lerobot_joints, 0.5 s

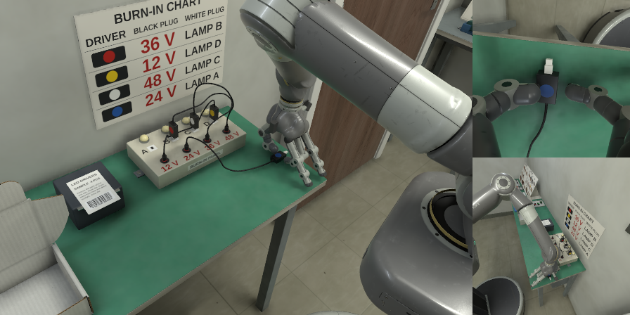R joints -17 65 -52 110 57 57 95, 507 -210 11, -2 1 -100, -99 13 2, 28, tips 0 -25 153, 30 125 157, 0 27 160, -30 124 158. Torso joints 791. Base. Camera 137 560 754, 42 -61 -67, -78 -62 8
{"j1.pos": -16.7, "j2.pos": 64.5, "j3.pos": -52.2, "j4.pos": 109.9, "j5.pos": 56.7, "j6.pos": 57.0, "j7.pos": 95.2, "grip.pos": 19, "thumb_x.pos": 0.0, "thumb_y.pos": -24.6, "thumb_z.pos": 152.8, "index_x.pos": 30.3, "index_y.pos": 125.0, "index_z.pos": 156.7, "middle_x.pos": 0.0, "middle_y.pos": 27.0, "middle_z.pos": 160.1, "ring_x.pos": -30.3, "ring_y.pos": 123.9, "ring_z.pos": 157.8, "t1.pos": 790.7, "forward.pos": 0.0, "left.pos": 0.0, "turn_left.pos": 0.0}

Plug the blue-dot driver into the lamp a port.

{"j1.pos": -16.4, "j2.pos": 65.7, "j3.pos": -51.6, "j4.pos": 108.8, "j5.pos": 56.4, "j6.pos": 57.3, "j7.pos": 95.9, "grip.pos": 16, "thumb_x.pos": 0.0, "thumb_y.pos": -30.6, "thumb_z.pos": 157.9, "index_x.pos": 30.3, "index_y.pos": 125.4, "index_z.pos": 156.6, "middle_x.pos": 0.0, "middle_y.pos": 17.3, "middle_z.pos": 160.0, "ring_x.pos": -30.3, "ring_y.pos": 124.2, "ring_z.pos": 157.0, "t1.pos": 789.7, "forward.pos": 0.0, "left.pos": 0.0, "turn_left.pos": 0.0}
